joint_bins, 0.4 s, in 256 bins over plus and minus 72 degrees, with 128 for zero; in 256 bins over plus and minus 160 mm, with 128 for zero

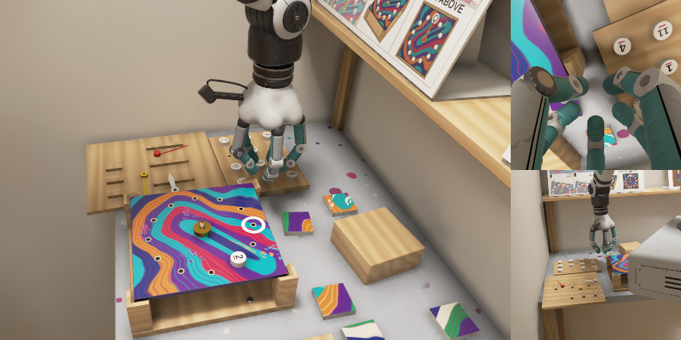R joints 36 45 96 -1 40 4, 516 -329 88, -1 0 -100, 78 -63 -1, 33, tips 0 -24 146, 24 -8 146, 15 20 147, -14 20 146, -23 -8 147. Torso joints 787. Base. Camera -54 -497 510, 77 25 -59, 35 -94 5

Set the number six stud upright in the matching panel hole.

123 142 113 128 128 130 53 128 128 128 128 128 128 128 128 128 128 128 128 128 128 128 128 128 128 128
